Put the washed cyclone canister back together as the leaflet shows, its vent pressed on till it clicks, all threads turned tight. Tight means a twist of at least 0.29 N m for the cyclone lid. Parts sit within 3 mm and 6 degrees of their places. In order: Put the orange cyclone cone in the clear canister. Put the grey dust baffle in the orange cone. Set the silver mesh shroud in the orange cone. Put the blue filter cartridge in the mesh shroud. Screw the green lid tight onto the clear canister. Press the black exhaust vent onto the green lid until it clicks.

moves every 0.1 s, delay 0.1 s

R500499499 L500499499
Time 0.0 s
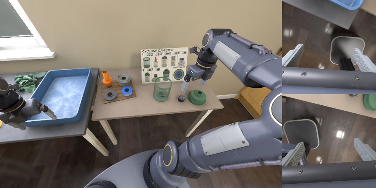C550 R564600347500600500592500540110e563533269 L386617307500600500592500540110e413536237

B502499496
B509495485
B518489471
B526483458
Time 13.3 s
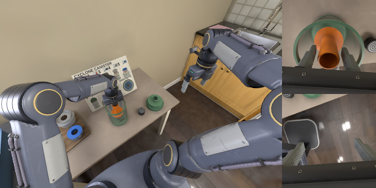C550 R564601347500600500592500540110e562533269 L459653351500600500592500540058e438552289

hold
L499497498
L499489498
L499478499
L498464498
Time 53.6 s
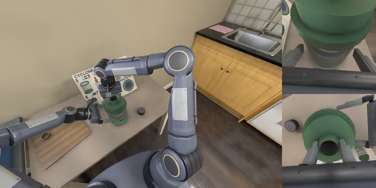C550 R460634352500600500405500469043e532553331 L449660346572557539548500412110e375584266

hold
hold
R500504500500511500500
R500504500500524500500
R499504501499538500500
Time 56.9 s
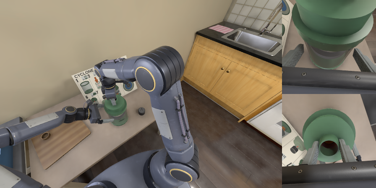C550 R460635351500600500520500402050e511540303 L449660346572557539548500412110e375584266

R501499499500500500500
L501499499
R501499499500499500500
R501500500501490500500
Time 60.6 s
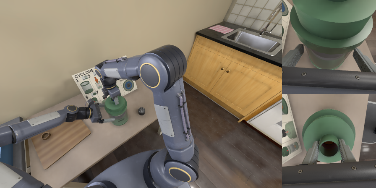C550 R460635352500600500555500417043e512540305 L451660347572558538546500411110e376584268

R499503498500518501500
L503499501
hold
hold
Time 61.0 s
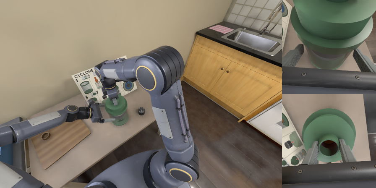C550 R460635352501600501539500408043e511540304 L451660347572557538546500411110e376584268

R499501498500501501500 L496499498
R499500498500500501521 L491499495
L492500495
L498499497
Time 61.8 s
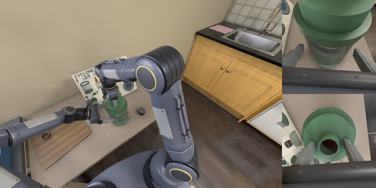C550 R460635351500600501539500408064e511540304 L449660346572557539548500412110e375584265

R501489499 L491497494
R502478500500499500500 L483492489500499500500
R507466501500495500500 L479477487499495502500
R515462503500490500503 L478463487497491505500
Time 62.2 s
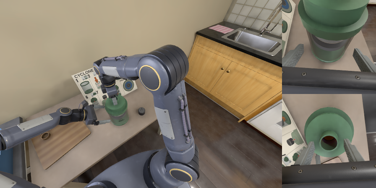C550 R461627352500600500542500409064e515538302 L443655342570558541551500414110e374579258

R530480507500481500500 L478456485494485509500
R542504511500472500504 L478455484492481510500
R547520513500468500500 L478455485491480510500
R544526513500469500500 L479460486491482509500
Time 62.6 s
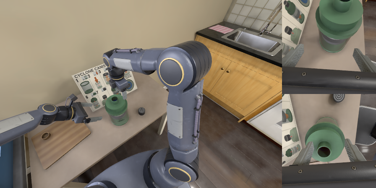C550 R476625356500600501572501430068e526536304 L432636336550571549571500429110e390551243

R541532512500470500500 L484469489493486506500
R537534510500473500503 L490480492496491504500
R534539509500476499500 L494489496498495502500
R530542508500479500500
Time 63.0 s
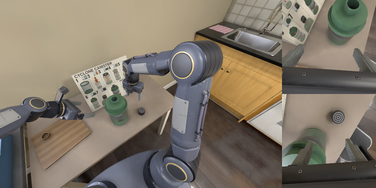C550 R492640361500600500593500465071e532538310 L427627332537578551581500441110e402541235

R523546506500483500500
R519548504500487500500
R513547502501491500500
R508542501501495500500
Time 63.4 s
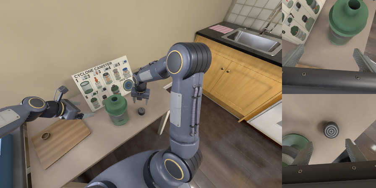C550 R501663363500600500599500485071e531544319 L427627332537578551581500441110e402541235

R504533500
R501522500
R500510500
R501502500500500500500
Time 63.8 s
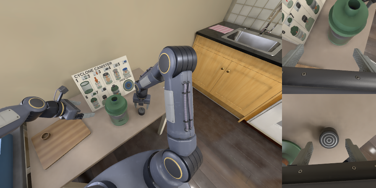C550 R501671364500600500599500486071e527549325 L427627332537578551581500441110e402541235

hold
hold
R499506497
R499514496
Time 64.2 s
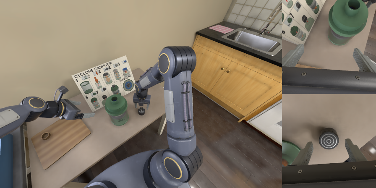C550 R501672364500600500599500486071e527550326 L427627332537578551581500441110e402541235

R500520497
R500521498
R500518499
R501514499
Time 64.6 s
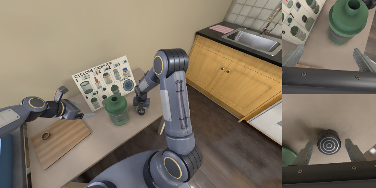C550 R501681363500600500599500486071e524554330 L427627332537578551581500441110e402541235

R501507499
hold
hold
R500499500500500500467
hold
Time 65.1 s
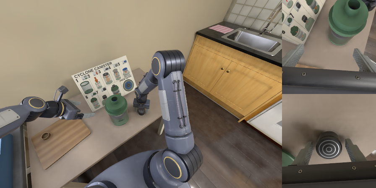C550 R501683363500600500599500486071e523556331 L427627332537578551581500441110e402541235

hold
hold
hold
hold
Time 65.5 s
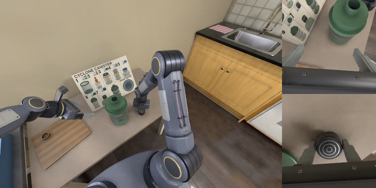C550 R501683363500600500599500486051e523556331 L427627332537578551581500441110e402541235

hold
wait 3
R501490499
R501478499
R500464499
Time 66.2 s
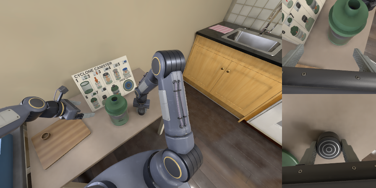C550 R501680363500600500599500486051e524553329 L427627332537578551581500441110e402541235

R500453499
R498449498
R496448498
R492448497
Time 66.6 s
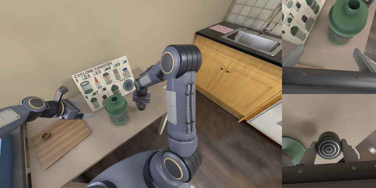C550 R500661362500600500599500486051e531543317 L427627332537578551581500441110e402541235

R487449496
R482452494
R477455493
R472456492
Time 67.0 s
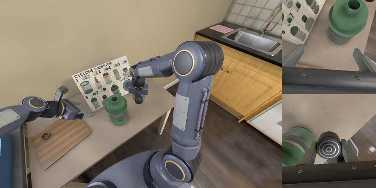C550 R494639361500600500599500486051e535538308 L427627333537578551581500441110e402541235

R469460491
R464464489
R461469488
R459472488
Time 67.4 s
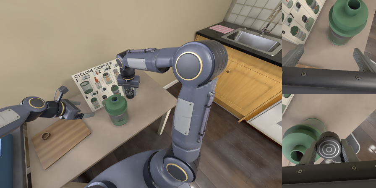C550 R480623357500600500599500486051e531536305 L427627333537578551581500441110e402541235

R458477488
R464496489
R472513491
R483520495 L501499499
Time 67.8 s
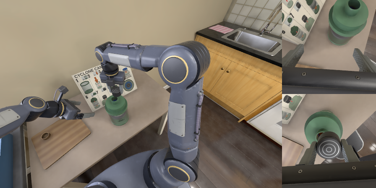C550 R463617352500600500599500486051e521538306 L427627333537578551581500441110e402541235

R494518498
R501510499
hold
hold
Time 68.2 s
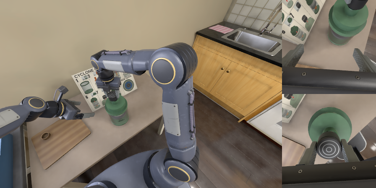C550 R460624351500600500599500486051e519539307 L427627332537578551581500441110e402541235

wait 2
R502504501
R503508502
R503511502
R502511500
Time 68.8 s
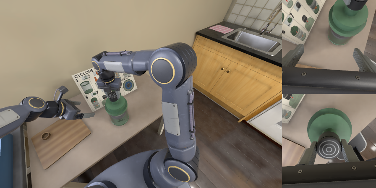C550 R461626352500600500599500486051e519540308 L427627332537578551581500441110e402541235

R502511499
R501510499
R501510500e499503506
R501510499
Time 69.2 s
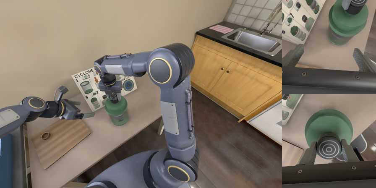C550 R461631352500600500599500486051e518541309 L427627332537578551581500441110e402541235

R501511499
R501512499
R501515499
R501519499
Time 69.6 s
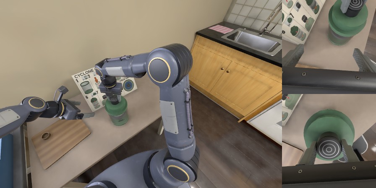C550 R460633353500600501599500486051e517541311 L427627333537578551581500441110e402541236

R501520499
R501517499
R501510499
R501506499
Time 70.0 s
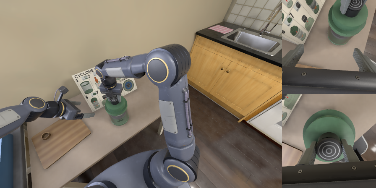C550 R460635353500600501599500486051e517541311 L427627333537578551581500441110e402541236

R501505499
hold
hold
hold
R501501499
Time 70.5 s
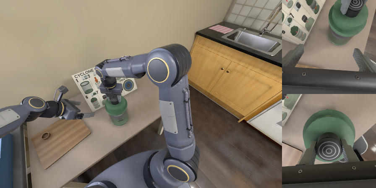C550 R461635352500600500599500486051e517541310 L427627333537578551581500441110e402541235

R501497499
hold
hold
hold
hold
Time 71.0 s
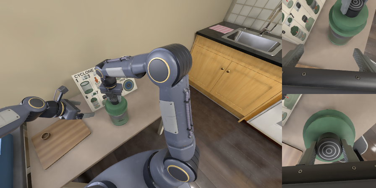C550 R461635352500600500599500486051e518541310 L427627332537578551581500441110e402541235

R501499499
R501501499499500500521
hold
hold
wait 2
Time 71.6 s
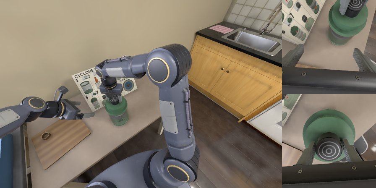C550 R461635352500600500599500486071e517541310 L427627332537578551581500441110e402541235

hold
R500498500
R500489500
R502477498
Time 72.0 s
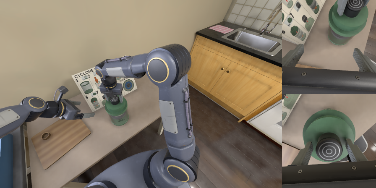C550 R461632352500600500599500486072e518541310 L427627332537578551581500441110e402541235

R505464494
R510457489
R521463479
R531472469
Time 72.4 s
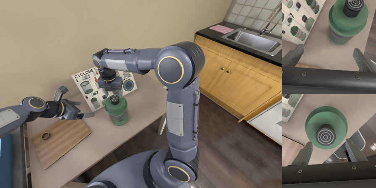C550 R465617347500600500599500486072e527536303 L427627332537578551581500441110e402541235

R534481465
R531485467
R524489474
R517493483
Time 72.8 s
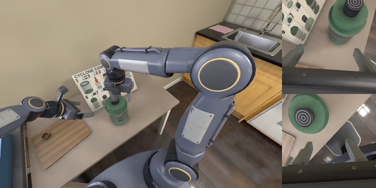C550 R478611335500600500599500486072e542532294 L427627333537578551581500441110e402541235

R508496491
hold
hold
R501500500
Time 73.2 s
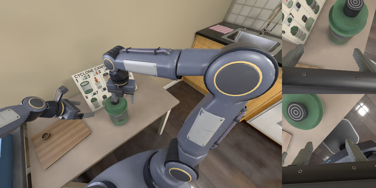C550 R480610332500600500599500486072e545532293 L427627333537578551581500441110e402541235

R501500500501500500500
hold
hold
hold
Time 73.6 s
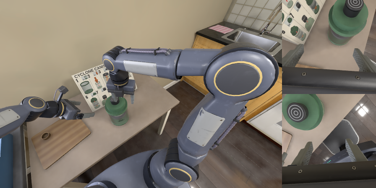C550 R480610333500600500599500486072e545532293 L427627333537578551581500441110e402541235

hold
hold
hold
hold
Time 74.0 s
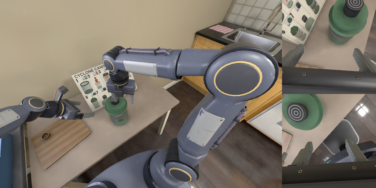C550 R480610333500600500599500486072e545532293 L427627332537578551581500441110e402541235

hold
hold
hold
hold
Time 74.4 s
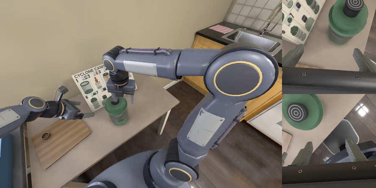C550 R480610333500600500599500486072e545532293 L427627332537578551581500441110e402541235

done
